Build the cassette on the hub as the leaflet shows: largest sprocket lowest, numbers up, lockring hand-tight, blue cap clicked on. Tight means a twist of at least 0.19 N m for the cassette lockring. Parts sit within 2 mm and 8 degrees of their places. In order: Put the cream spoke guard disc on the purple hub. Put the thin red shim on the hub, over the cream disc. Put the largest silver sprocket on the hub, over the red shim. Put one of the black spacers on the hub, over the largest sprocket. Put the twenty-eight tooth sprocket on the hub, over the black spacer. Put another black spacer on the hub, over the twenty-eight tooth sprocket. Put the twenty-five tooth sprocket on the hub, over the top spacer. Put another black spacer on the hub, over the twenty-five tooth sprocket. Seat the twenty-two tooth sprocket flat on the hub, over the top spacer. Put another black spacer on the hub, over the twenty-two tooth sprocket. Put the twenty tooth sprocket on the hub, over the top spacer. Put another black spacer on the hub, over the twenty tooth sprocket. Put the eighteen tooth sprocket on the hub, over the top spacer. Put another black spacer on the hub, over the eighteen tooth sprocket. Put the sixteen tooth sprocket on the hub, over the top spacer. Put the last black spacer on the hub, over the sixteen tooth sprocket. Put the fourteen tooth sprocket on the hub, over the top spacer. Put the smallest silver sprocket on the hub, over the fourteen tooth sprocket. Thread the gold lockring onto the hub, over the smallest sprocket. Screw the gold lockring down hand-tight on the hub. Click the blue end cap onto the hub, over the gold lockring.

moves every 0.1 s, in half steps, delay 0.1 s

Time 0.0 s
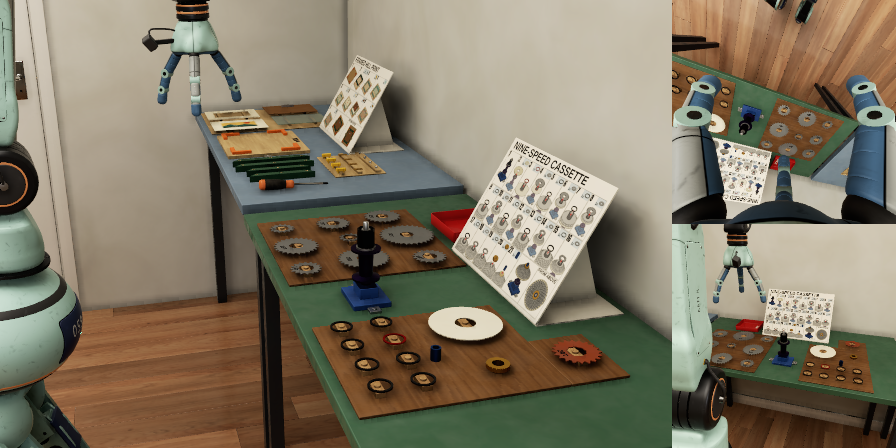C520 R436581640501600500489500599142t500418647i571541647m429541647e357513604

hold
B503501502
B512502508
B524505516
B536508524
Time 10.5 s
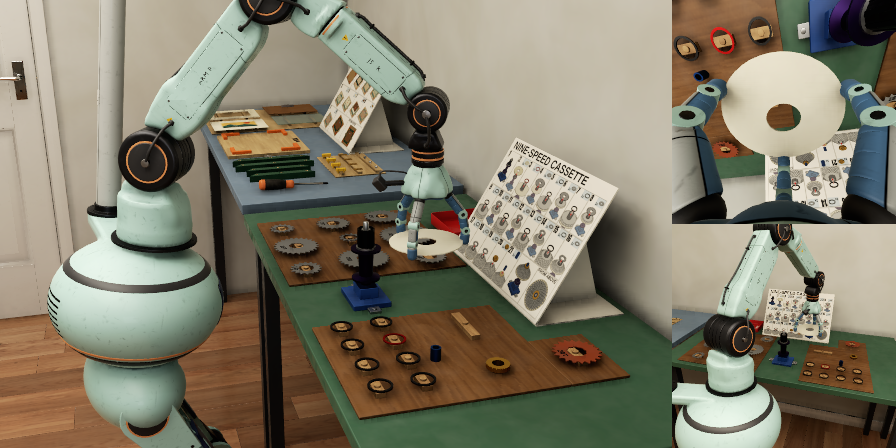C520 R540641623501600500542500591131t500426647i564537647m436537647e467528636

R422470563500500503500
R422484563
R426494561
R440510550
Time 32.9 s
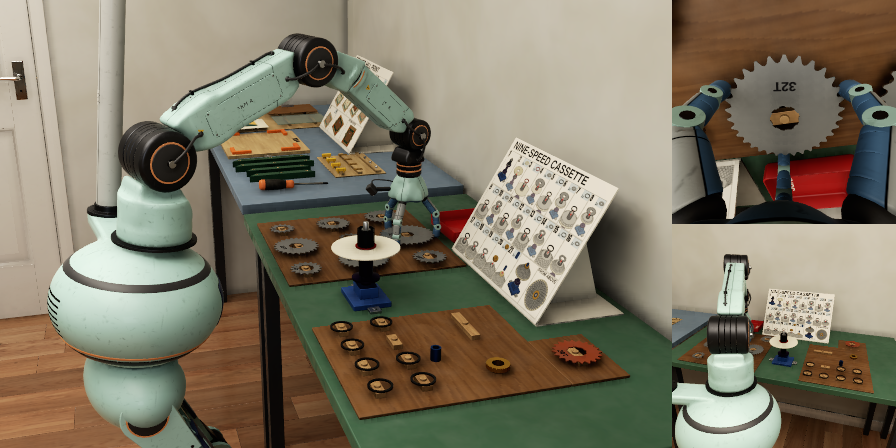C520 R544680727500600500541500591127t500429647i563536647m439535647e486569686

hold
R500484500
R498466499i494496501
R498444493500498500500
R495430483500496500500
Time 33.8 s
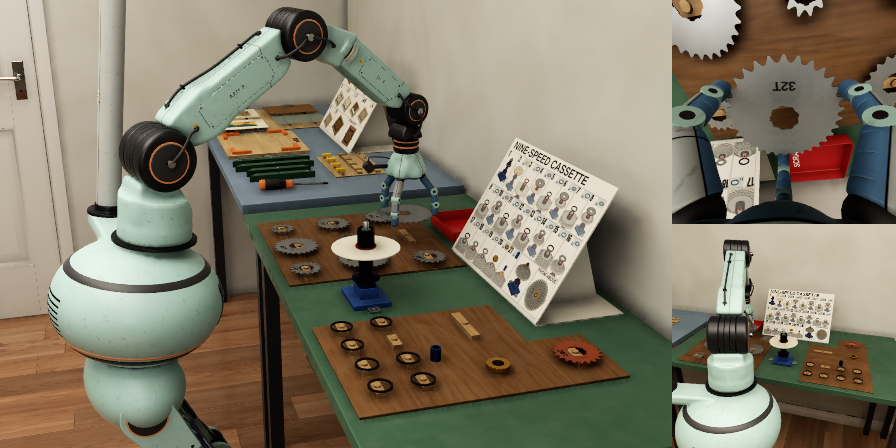C520 R540661715500600501538499592127t500429647i563536647m439535647e479549675

R471446411499494502500
R471448411500494500500
R471448408499494502500
R471448408499494502500m505496501
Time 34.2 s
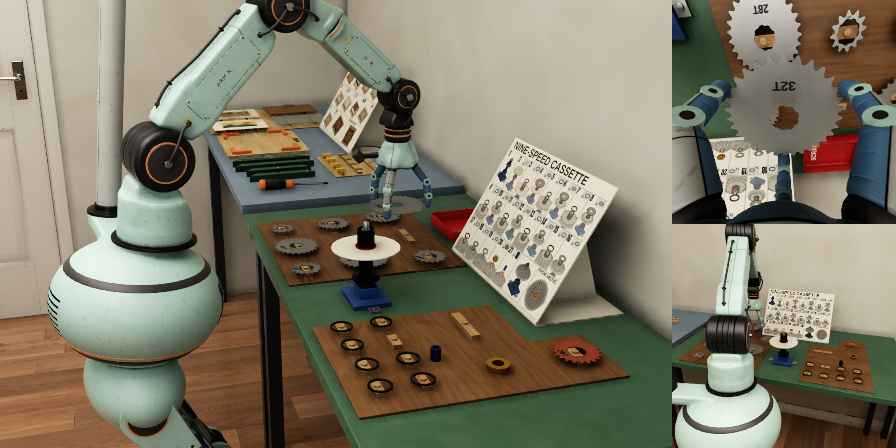C520 R534650696501600501533499594127t500429647i563536647m439535647e470535663

R471450408499494502500
R469452410499494502500
R469460407498496499500
R468468401501496496500
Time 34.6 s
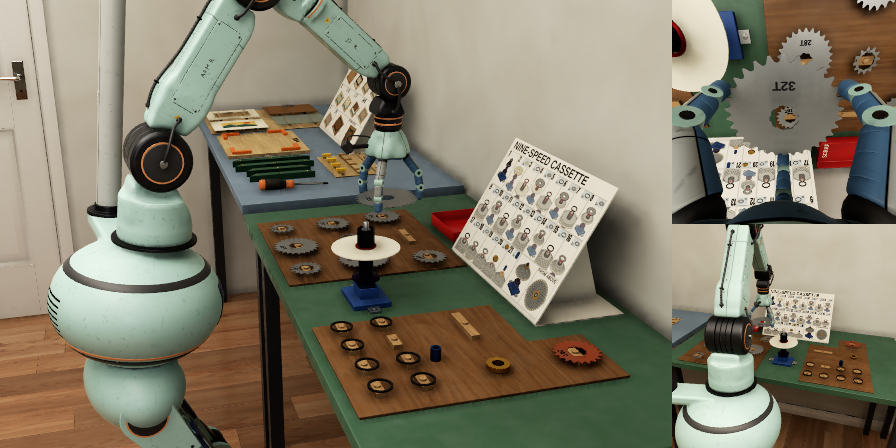C520 R527639676500600501529499596127t500429647i563535647m438534647e459525652

R465478399502496494500
R464488397502496491500
R467496403503496490500
R470502412503498490500
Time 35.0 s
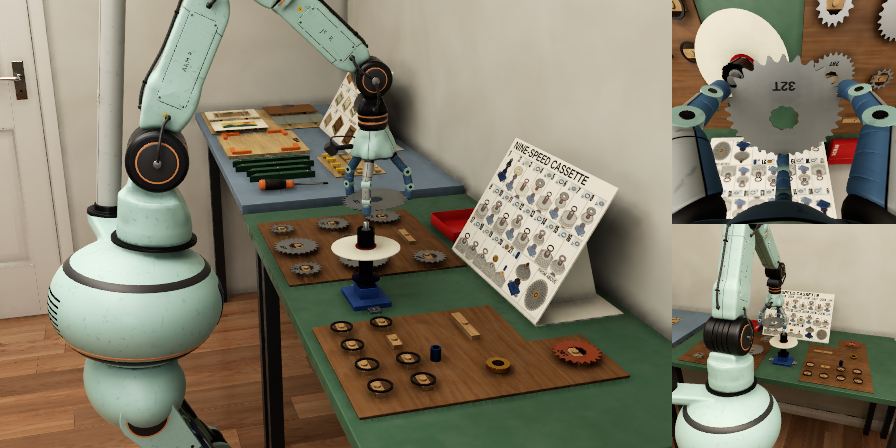C520 R519636654506600503526495596127t500428647i562535647m438534647e447519643

R477516436502498494500
R486530463500498497500i495496501
R497538485
R501536496
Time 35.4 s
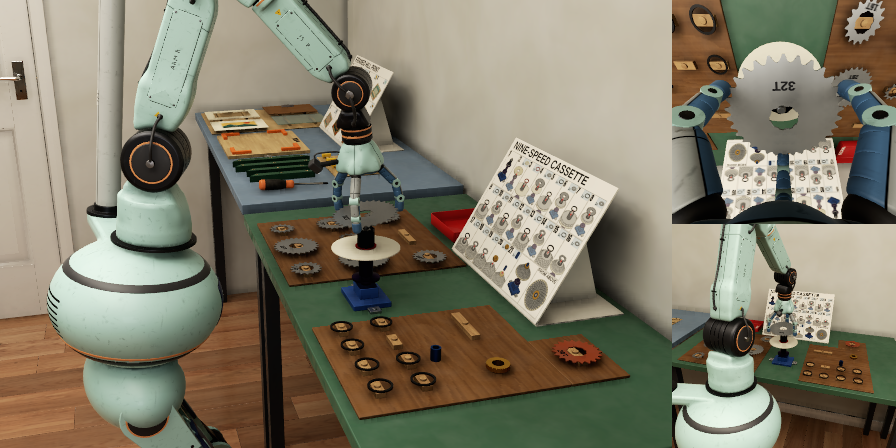C520 R515640642511599506524492597127t500428647i563535647m438534647e447519641

R500520500
hold
hold
R500500500
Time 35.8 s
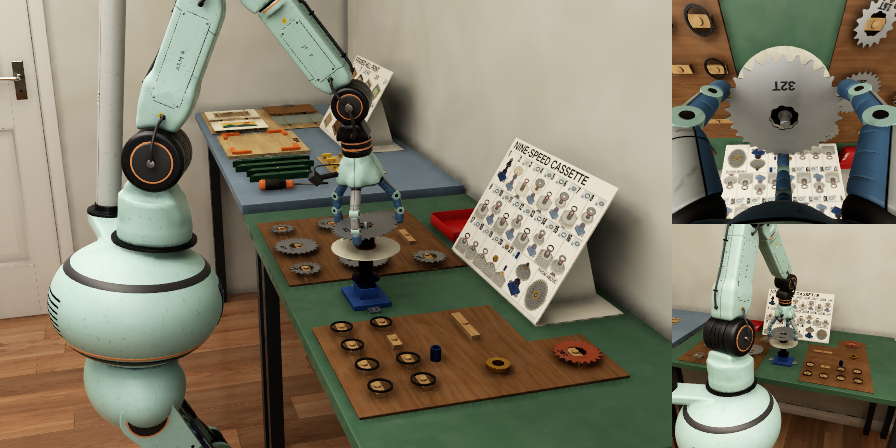C520 R515644642511599505524492597127t500428647i563535647m438534647e449519641

hold
R502502501
R502506501
R502506501
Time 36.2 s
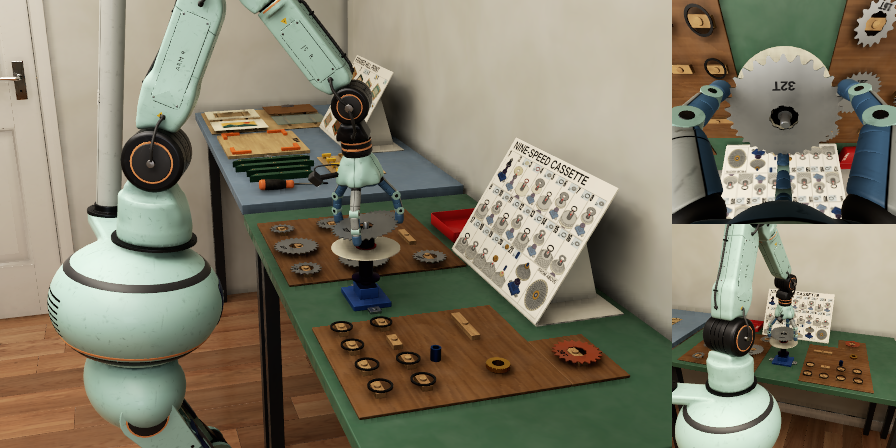C520 R516645642511599505524493597127t500428647i563535647m438534647e450520641

R502502501500498497500
R502500501501502498500
R500500500502506501500
R502500501
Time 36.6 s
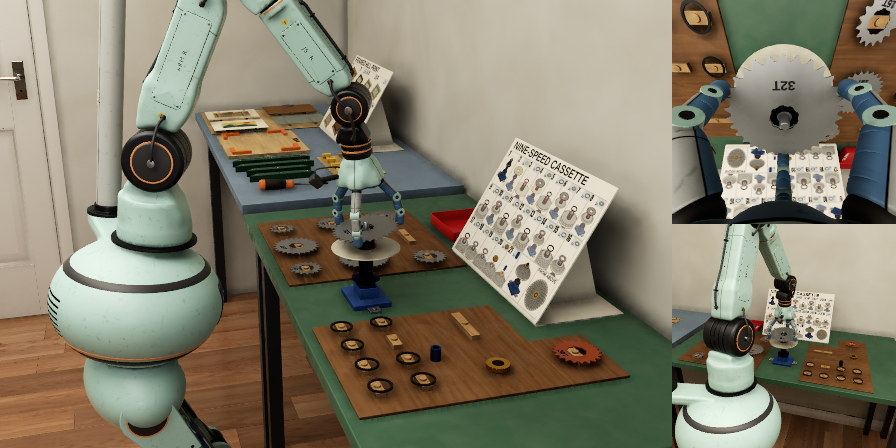C520 R516645642511599505525492596127t500428647i563535647m438534647e450520641

R503500502499498502500
R503500502495496506500
R503502502493498512500
R502502501492500517500
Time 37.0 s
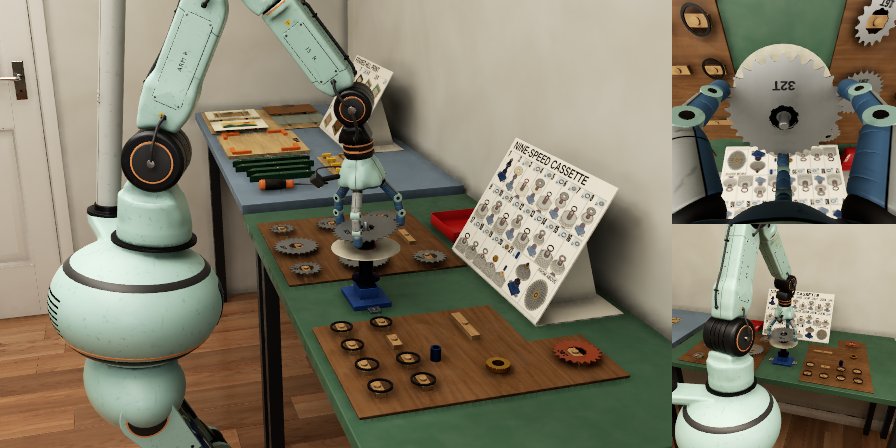C520 R516646643508600503525495597127t500428647i563535647m439534647e453521642

R503502500493500515500
R502502501495500509500
R500500500
hold
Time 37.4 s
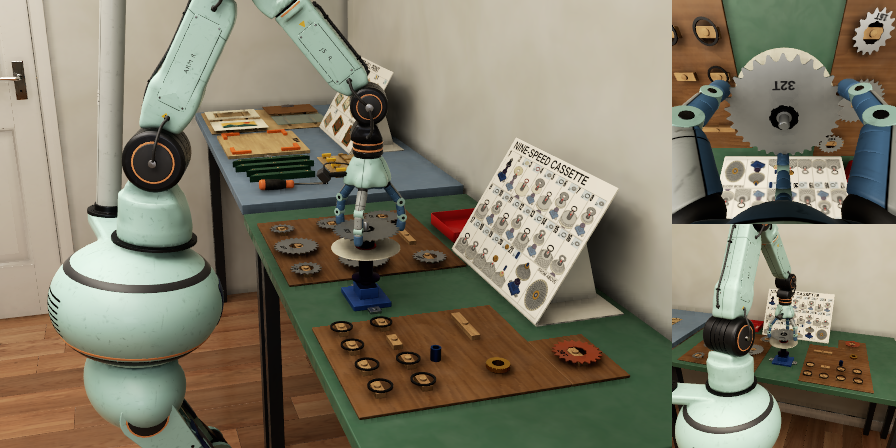C520 R516646643499600499525501597127t500428647i563535647m439534647e456522642

hold
R500508500i495496502m504496501
R500516500
R500520500
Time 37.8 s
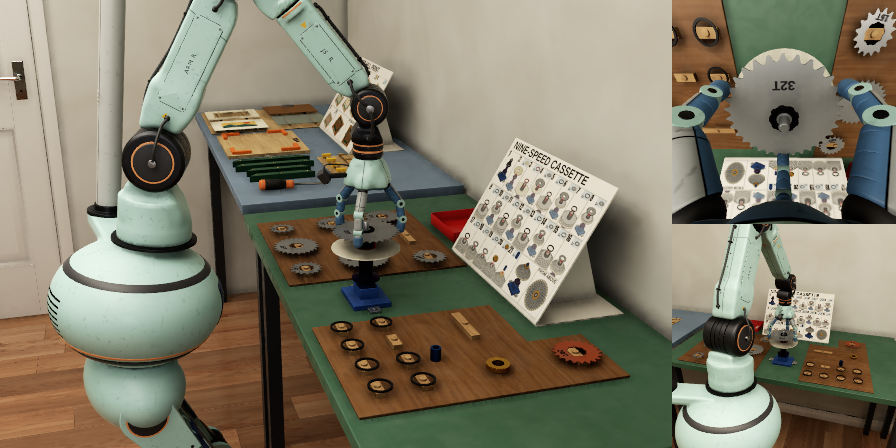C520 R516648642499600499525501597127t500428647i563535647m438534647e457523643

R500520500
R500520500
R500520500t500504501i496497501m503498501
R500512500t500501500i499499500m501499500
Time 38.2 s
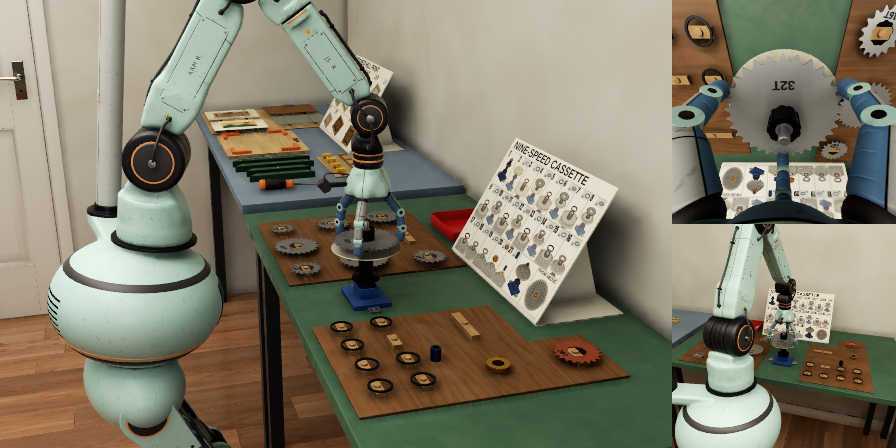C520 R516653643499600499525501597127t500428647i563534647m438534647e460525643

Rt500499500i501501500m499501500
Rt500497500i503502500m497502500
Rt500495500i505503500m496503500
Rt500494500i504503500m494504500
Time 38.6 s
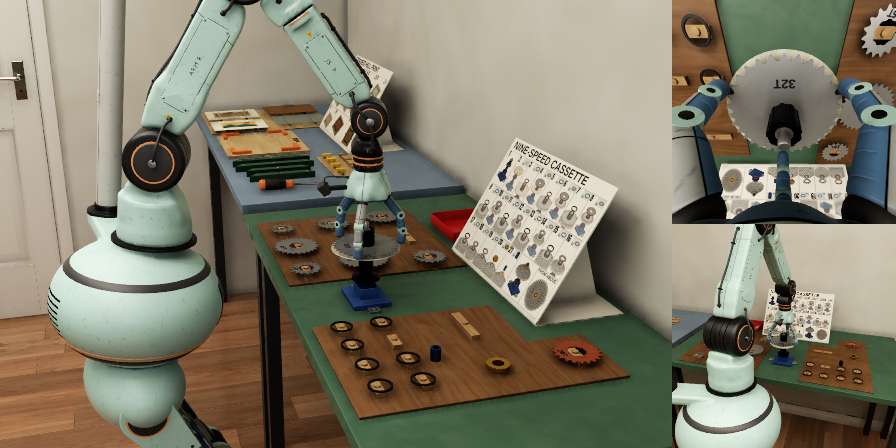C520 R516653642499600499525501597134t500425647i566536647m435535647e461525643

Ri502503500m496504500
hold
Ri500501500
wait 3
R500482500501500498500
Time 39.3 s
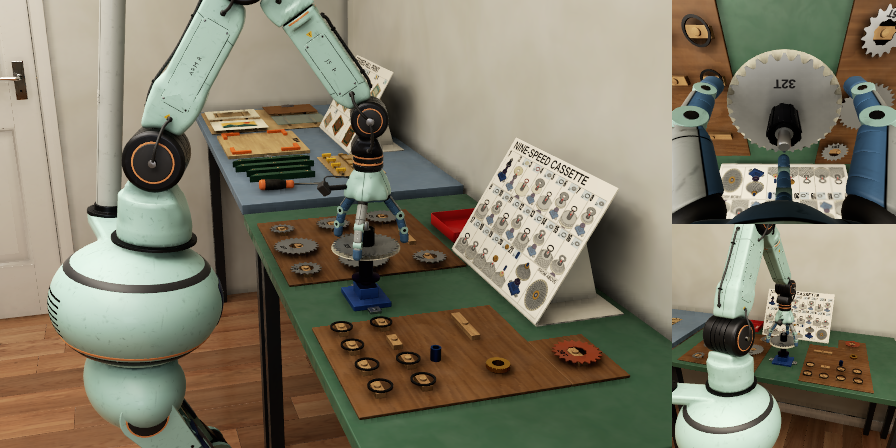C520 R516653642499600499525501597142t500420647i569539647m431539647e461525643

R500460500t500506500i495498500m505497500
R498438499501500498500t500512500i490495500m510494500
R501426496i490495500m510494500
R503438480500496500500t500509500i491495500m510495500
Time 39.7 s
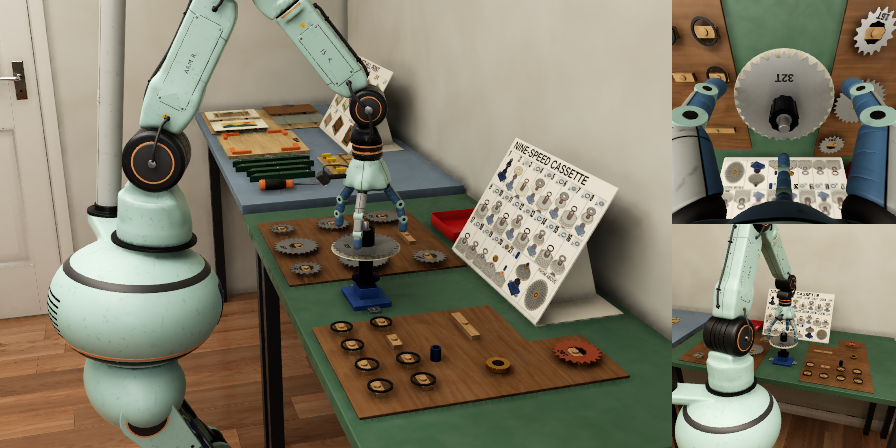C520 R516643642500600500525500597127t500429647i562536647m438535647e452521642

R507462465502490501500t500505500i491494500m510495500
R508484455502488501500t500505500i491494500m510495500
R510496449500488500500t500505500i491494500m510494500
R508502448500488500500t500507500i491495500m510494500
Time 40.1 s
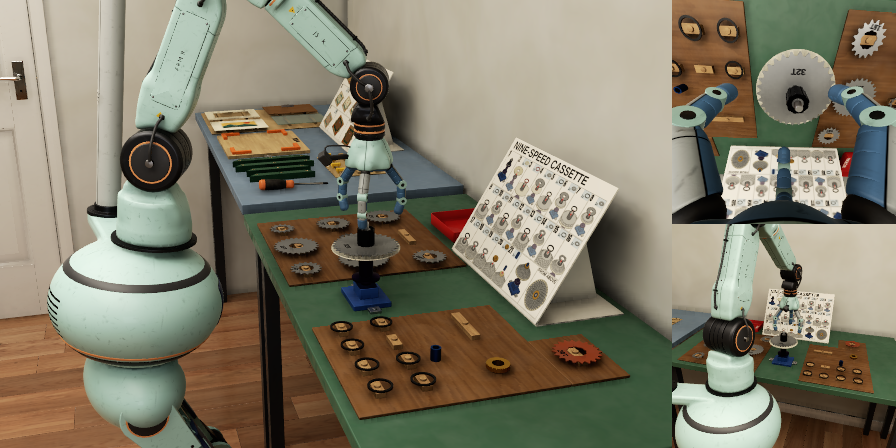C520 R517636634500600501519499598105t500437647i551529647m449529647e450520639

R507506449500486500500t500508500i490495500m510494500
R508514451497486500500t500508500i490495500m510494500
R509520453497486500500t500508500i490494500m510494500
R508528458498488499500t500508500i490494500m510494500
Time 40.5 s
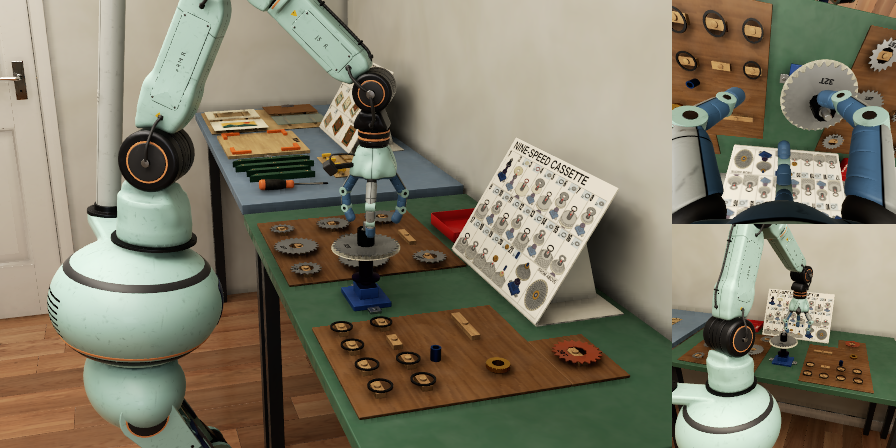C520 R519638623500600500508500600082t500446647i540524647m461523647e454521636

R506536464500490500500t500508500i491495500m505497500
R504542470500490500500t500511500i495497500m505497500
R504546475498490499500t500512500i496498500
R503548480498492499500t500501499i497498499m503498499
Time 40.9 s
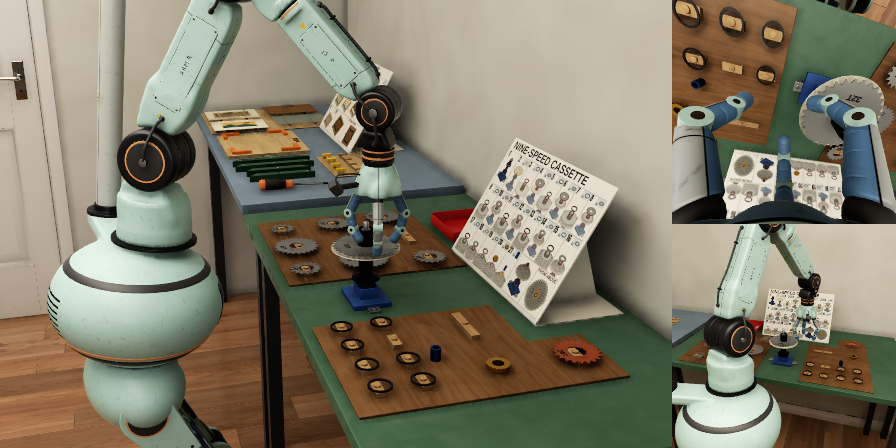C520 R520646616499600501500499600062t500457647i532518647m468518647e461525633

R502548481500492500500t500504499i493496498m507496498
R503548480500492500500t500503499i498499499m502499499
R503548480498492499500t500508499i495497499m505497499
R503548480498492499500t500506499
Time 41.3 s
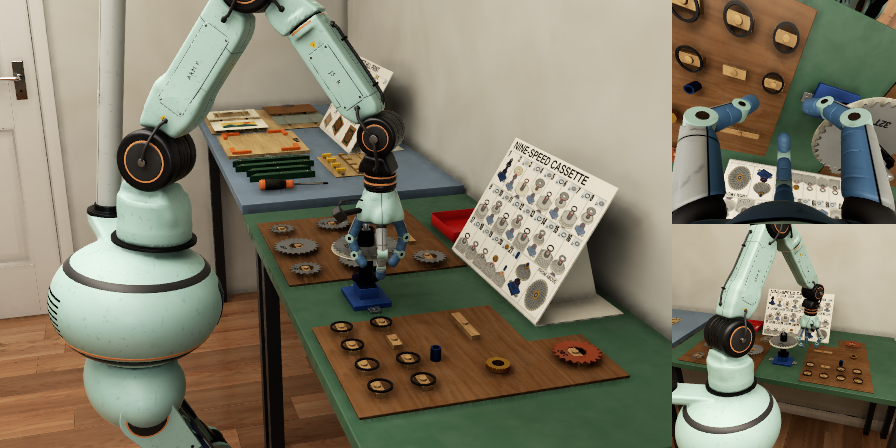C520 R521656611499600500494500600051t500462646i527516646m473516646e468530629

R502548481500492500500t500500501i501501500m499501500
R502550484500492500500t500500501i505503501m496503501
R503550487i505503501m495503501
R502544491500498497500
